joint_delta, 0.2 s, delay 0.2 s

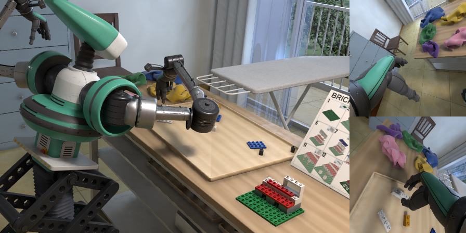R joints 97 37 -67 110 82 -72 8, 510 9 83, 0 -1 -100, 46 89 0, 31, tips 15 24 124, 24 70 126, 6 70 125, -10 40 66, -21 39 60. L joints 115 132 -32 123 111 -110 21, 196 471 289, -2 0 -100, -90 -43 2, 96, tips 15 12 123, 21 -106 124, 4 -106 125, -13 -107 122, -28 -104 102. Torso joints 112. Base. Camera -658 -1230 719, 66 65 -39, 72 -70 5

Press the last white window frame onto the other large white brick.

R493497498495496511493501t500499500i500500499r500500500l500500500 B500500500
